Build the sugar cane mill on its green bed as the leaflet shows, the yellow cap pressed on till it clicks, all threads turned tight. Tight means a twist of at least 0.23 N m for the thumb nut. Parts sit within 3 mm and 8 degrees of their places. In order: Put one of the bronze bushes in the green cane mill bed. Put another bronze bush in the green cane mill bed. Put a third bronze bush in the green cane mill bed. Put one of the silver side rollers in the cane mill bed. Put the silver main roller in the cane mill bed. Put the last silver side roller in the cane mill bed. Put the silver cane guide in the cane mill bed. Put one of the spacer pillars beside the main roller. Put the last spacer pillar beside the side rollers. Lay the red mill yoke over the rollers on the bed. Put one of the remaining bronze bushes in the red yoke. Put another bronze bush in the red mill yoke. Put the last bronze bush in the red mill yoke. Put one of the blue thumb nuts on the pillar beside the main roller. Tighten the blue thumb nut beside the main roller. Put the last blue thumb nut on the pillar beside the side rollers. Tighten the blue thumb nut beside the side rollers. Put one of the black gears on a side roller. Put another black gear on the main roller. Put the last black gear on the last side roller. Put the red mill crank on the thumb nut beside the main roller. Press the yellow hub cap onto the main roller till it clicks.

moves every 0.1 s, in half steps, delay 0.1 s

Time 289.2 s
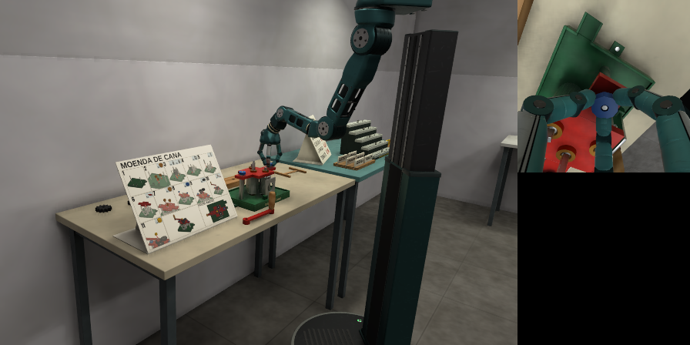C515 R517601679499600500581500441022t500481651i518510651m484509651e573548616

R502496499501496497500t500499500i500500501m499500500
R502498499501492497500i501500500
R502498499500486500500t500499499i501501499m499501499
R502500499499452498500t500499500i501501499m499501500
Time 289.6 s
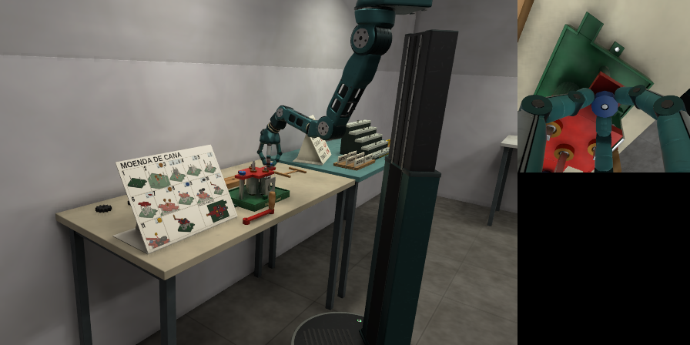C515 R517600679500600500583500445027t500479652i520512653m482510652e572548617

R503502501499414498500t500496500i503502499m496503500
R501502502499394498500t500494500i504502500m495503501
R501500502500388500500
R500500500498388501500t500497501m497502501
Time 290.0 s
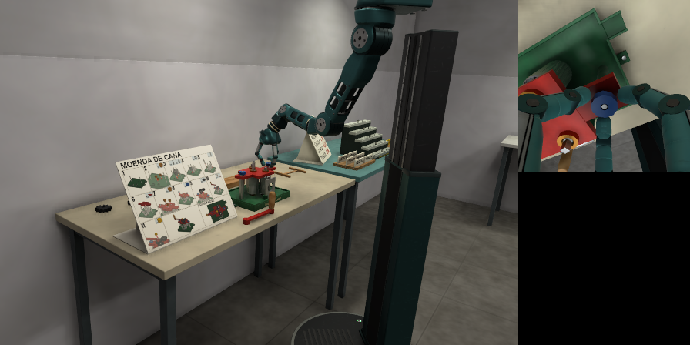C515 R517601679501600501600499503036t500474652i524514652m478513652e571545622

R500500500498388501500
R500498500497388499500
R500498500499388498500
R498498501499388498500
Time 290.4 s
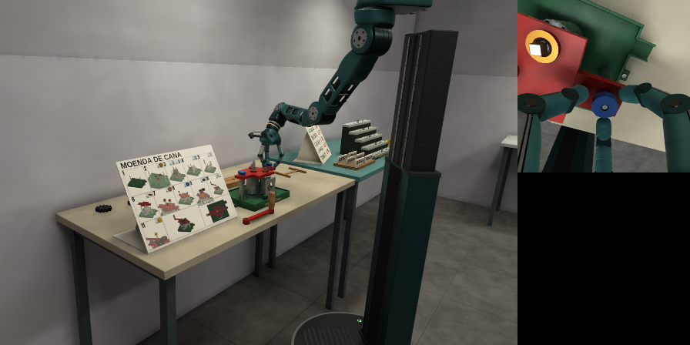C515 R518601679500600501566499576039t500472653i525514652m476514653e565537635

R498500501500388500500
R500498500501388502500
R501498497503388501500
R501498497504388500500
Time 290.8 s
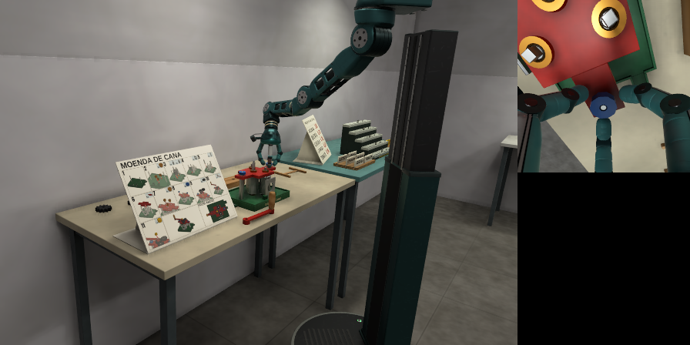C515 R518601679499600501489499599039t500472653i525514652m476514653e554522645

R499500498506390499500
R499500498504390498500
R499500498500388496500
R497500499499388494500
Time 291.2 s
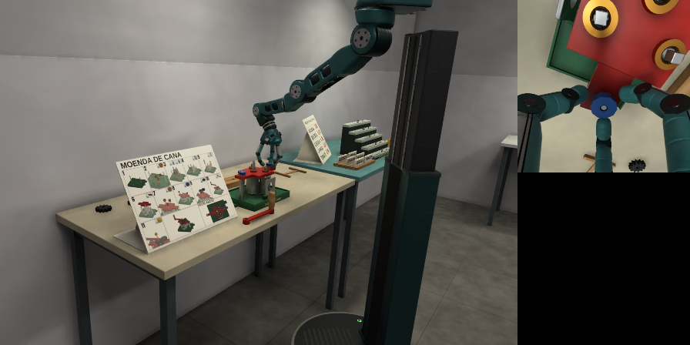C515 R518601679497600502420497560039t500472653i525514652m476514653e546517643

R497500499499388494500
R498500501500388496500
R500500500501388497500
R501502497500388500500
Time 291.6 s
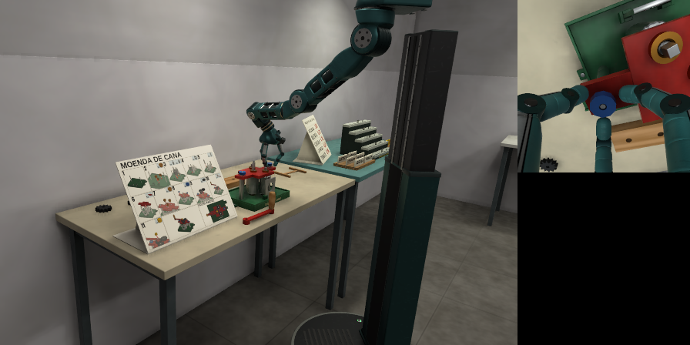C515 R517600679500600500402500482039t500472653i525514652m476514653e546526634

R501502497500388500500
R502500499502390499500
R502500499502390499500
R501502497500388500500
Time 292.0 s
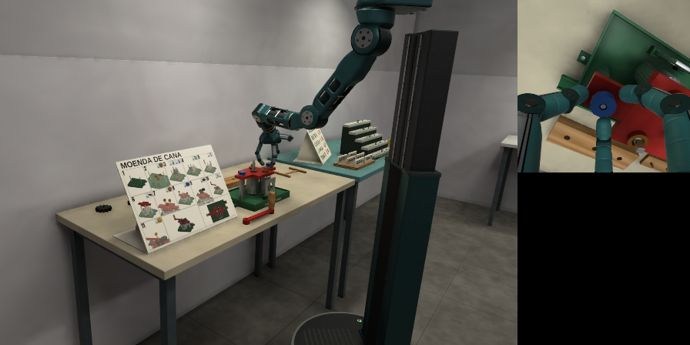C515 R517600679501600500437500422039t500472653i525514652m476514653e556539622

R500502500498388501500
R502500499501388502500
R500500500501394502500
R501500502501430502500
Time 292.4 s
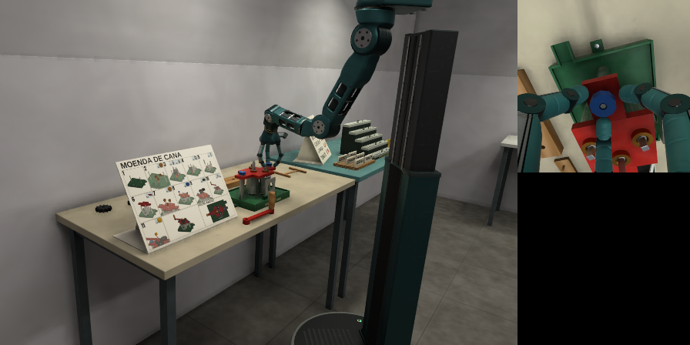C515 R518601678501600500524500403039t500472653i525514652m476514653e567547615

hold
hold
hold
Rt500503500i499500501m502499500
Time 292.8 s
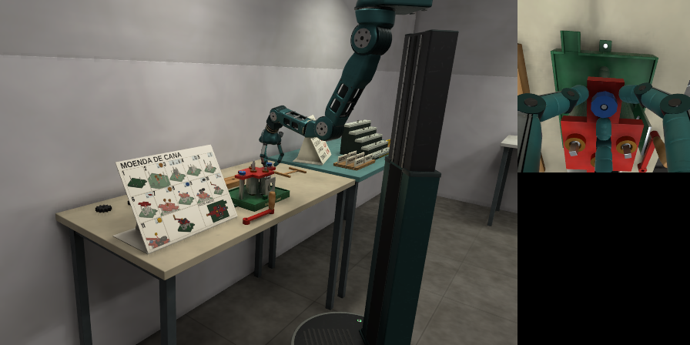C515 R517600679500600501544500410039t500472653i525514652m476514653e570548615

Rt500505500i494497501m504497500
R502498499500504500500t500505500i492495500
R501500497500506500500t500505500i495497500m505497500
R499500498500508500500t500505500i496498500m505497500
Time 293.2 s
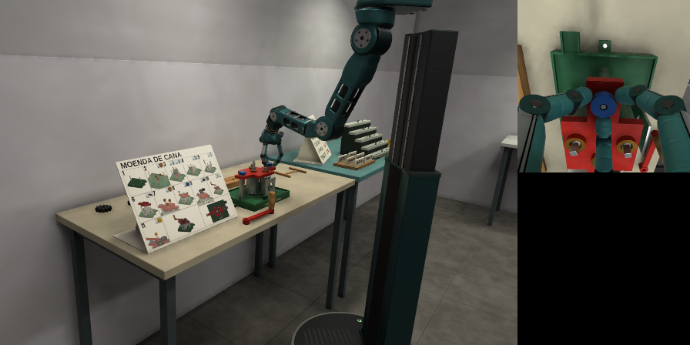C515 R518600679500600501542500409029t500477653i519511653m479512653e570548615

R500500500500518500500t500507497i491495496m509495496
R499500498497554499500t500513493i482490490m515491491
R499502498499592498500t500513493i482489489m516491490
R499500498500612500500t500514493
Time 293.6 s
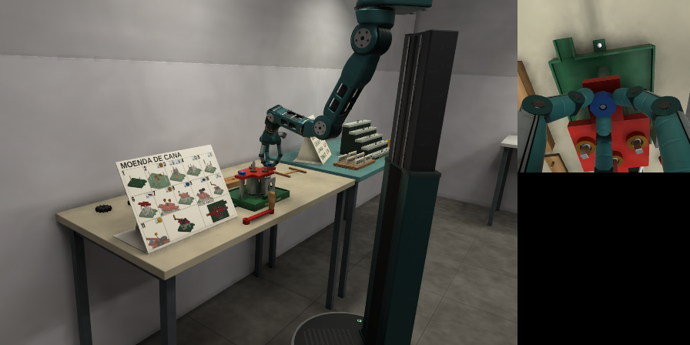C515 R518601679500600499516499401023t500479652i517510652m483510651e568547615

R499498498502618499500t500517492i479487487m519489489
R500498500502620499500t500522488i473484481m524486483
R500498500500622500500t500524487i471483480m526485482
R500498500500622500500
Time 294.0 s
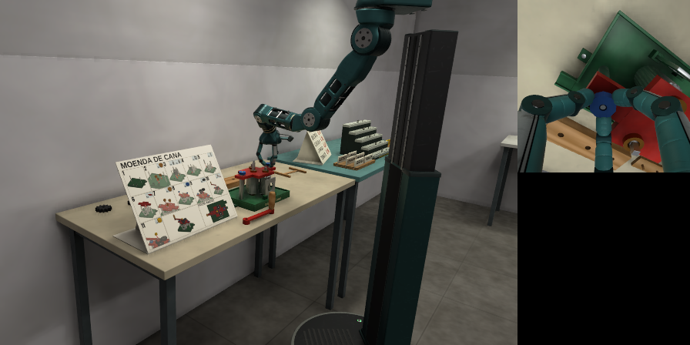C515 R517601679500600500435500424022t500479651i517510651m484509651e558541621

R500498500500620500500t500525487i471483479m527484481
R502498499500618500500t500525486
R501498497501620502500
R501498497502620504500
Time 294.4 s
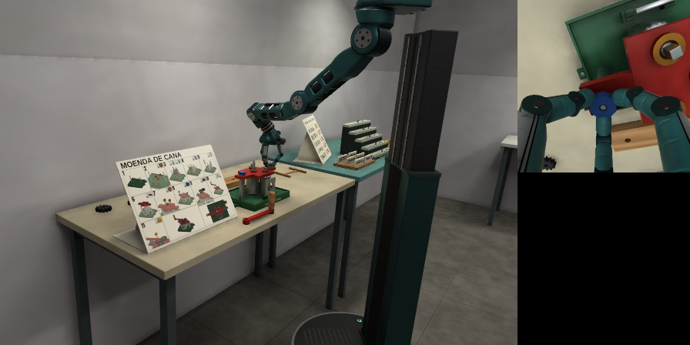C515 R517601679500600501400500502022t500479651i517510651m484509651e547527633

R501498497501620506500
R501498497501618506500i470482478m527484480
R501498497498620505500
R501498497496620502500
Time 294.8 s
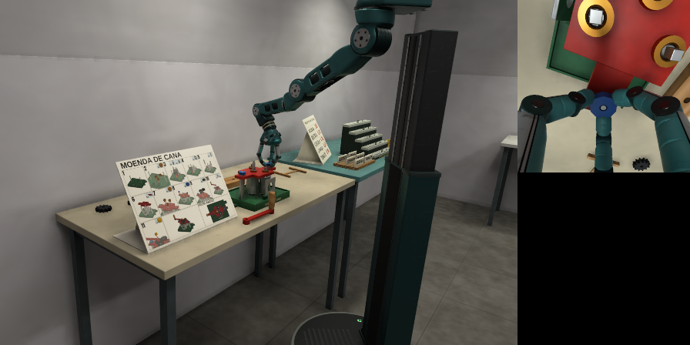C515 R517601679498600503429496571022t500480651i517510651m484509651e546516644

R499498498493620499500t500525486i469481477m528483479
R499498498493618499500i469481477
R499498498498616501500i469481477
R499498498501616502500i469481477
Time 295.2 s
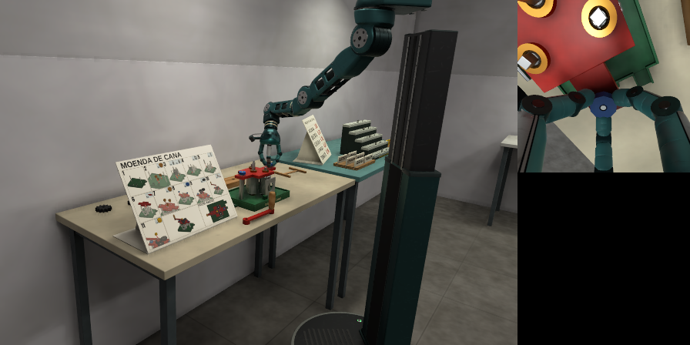C515 R518601679501600500520500598022t500480651i517510651m484509651e555522645

R499498498501618502500
R499498498501618502500
R499498498503620501500
R499498498503620501500
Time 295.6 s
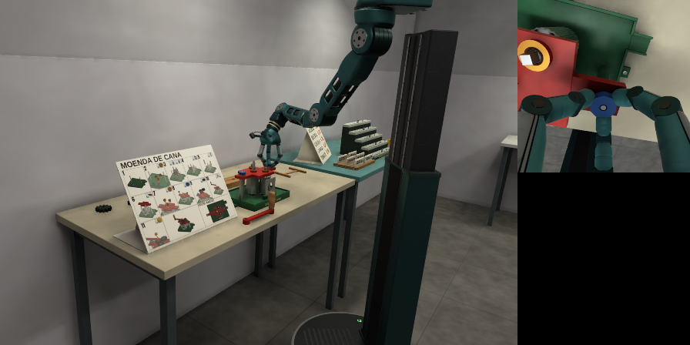C515 R518601679501600500582499558022t500480651i517510651m484509651e566538633

R499498498503620501500
R499498498503618501500
R499498498503614501500
R497498499503582501500i469481477m527484480
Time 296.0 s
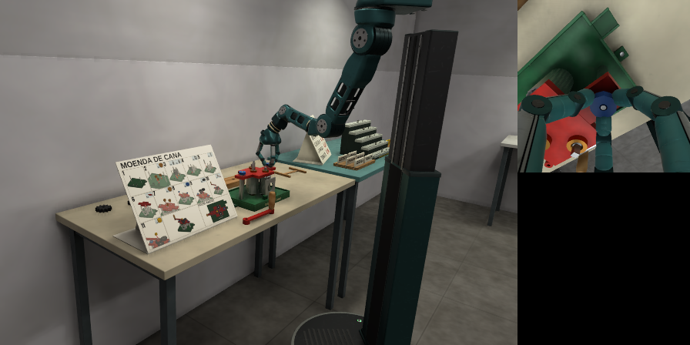C515 R518601679501600499593499464022t500480651i517510651m484509651e572546620

R497498499503536501500i469481477
Ri469481477
Ri469481477
Rt500523488i472482480m525485483
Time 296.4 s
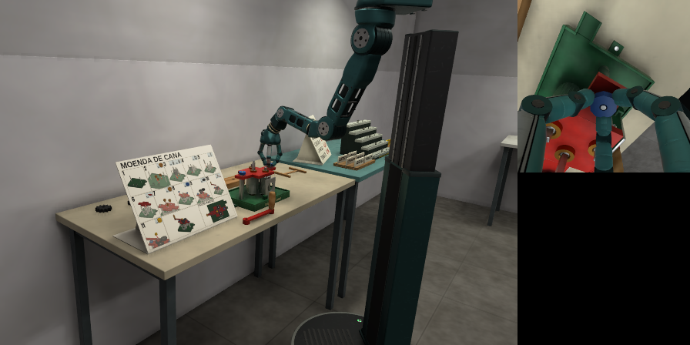C515 R518601679499600500581500441022t500480651i517510651m484509651e573548616

Rt500511496i486491493m512493494
R498498501501496497500t500499500i499500500m500500501
R498498501501492497500i501500500m499500500
R498498501502490499500t500499499i501500499m499501499
R500500500500460500500t500498499i500500499m499501499
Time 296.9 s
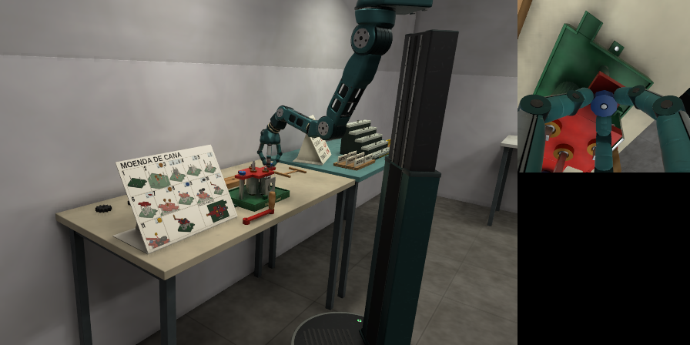C515 R517601678500600500583500444027t500478652i520511653m483510652e572548617

R503502501499420498500t500496500i501501499m497502500
R501500502499396498500i501501499m497502500
R499500503500390500500t500499500
R499500503500388500500t500499500i502501500m497502500
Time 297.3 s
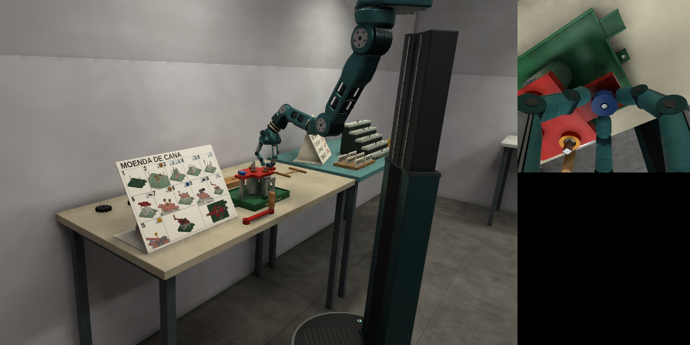C515 R517601678501600500600499499032t500474651i521512652m480512651e571546622

R499500503498388501500t500499501i502501501
R500498500498388501500t500498501i502501501m497502501
R500498500500388500500
R500500500499388498500i501501500
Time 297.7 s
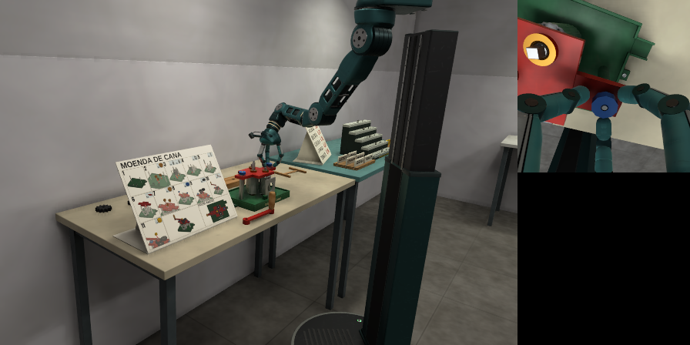C515 R518601679500600501569499573037t500473652i523513652m477513652e566537634

R498500501499388498500t500499500
R498498501502388499500
R499498498505388502500
R500498496505390502500
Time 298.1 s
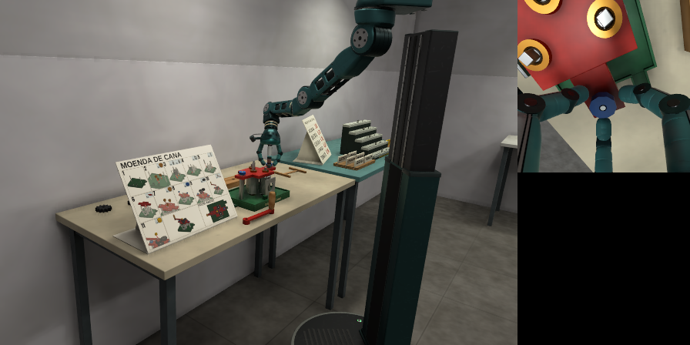C515 R517601679499600502493498600039t500472652i524514652m476514652e555523644

R501500497504390500500
R500498500503388496500
R499500498502388495500
R497500499499388494500
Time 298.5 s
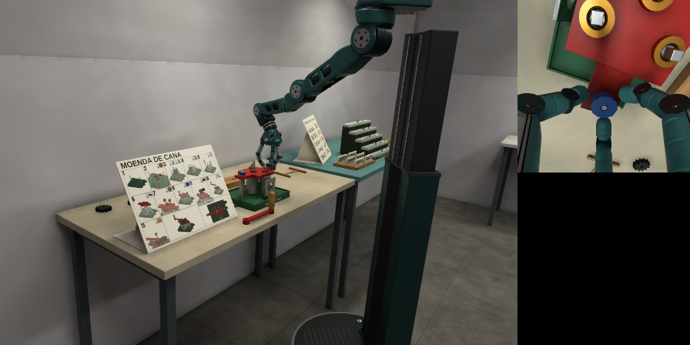C515 R518601679497600503423496563039t500472652i524514652m476514652e547517644

R497502499496388493500
R498500501499388494500
R499500498501388497500
R501502497500388500500
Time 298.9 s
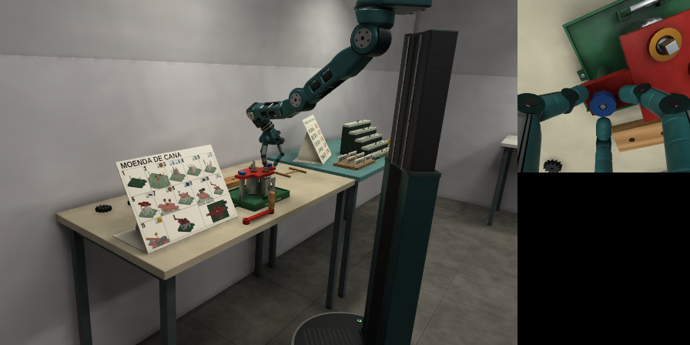C515 R517601679500600500401500486039t500472652i524514652m476514652e546524635

R501500497500388500500
R502500499502390499500
R502502499503390501500
R500502500500388500500
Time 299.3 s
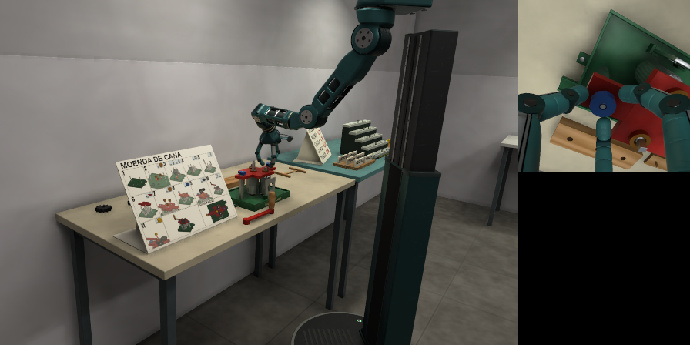C515 R517601679501600500442500419039t500472652i524514652m476514652e555538623

R500500500500388500500
R502500499500388500500
R502500499499390503500
R501500502501422502500
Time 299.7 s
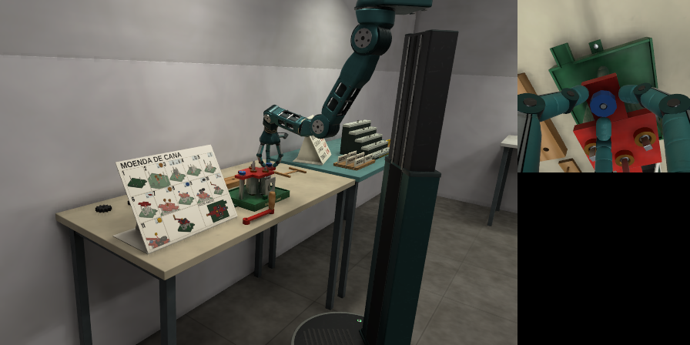C515 R517601678501600500520500402039t500472652i524514652m476514652e566546616

R501500502501466502500
hold
hold
R499500498500500500500
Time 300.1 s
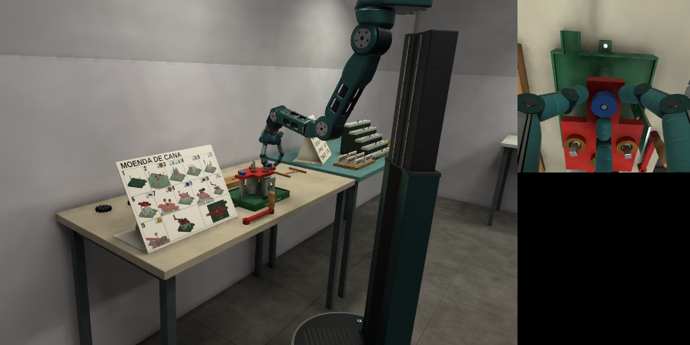C515 R517601679500600500544500410039t500472652i524514652m476514652e570548615

hold
Rt500503500i497498500m502499500
Rt500509500i496498500m503498500
R502500499500502500500t500504500
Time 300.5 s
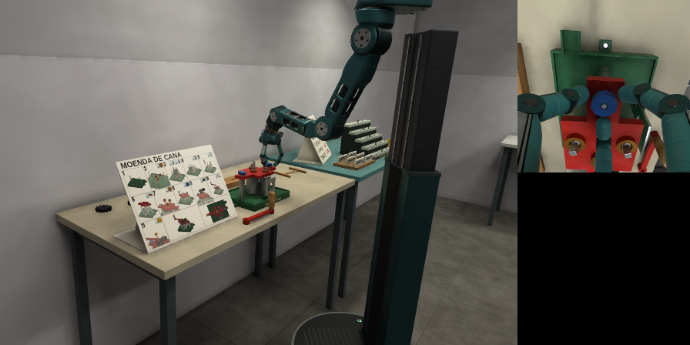C515 R517601679501600501544500410036t500474652i523513652m477513652e570548615

R502500499500504500500t500504500i496498500m503498500
R500500500500506500500t500499500i496498500m503498500
R500500500500510500500i496498500m503498500
R500500500500524500500i501500500m503498500
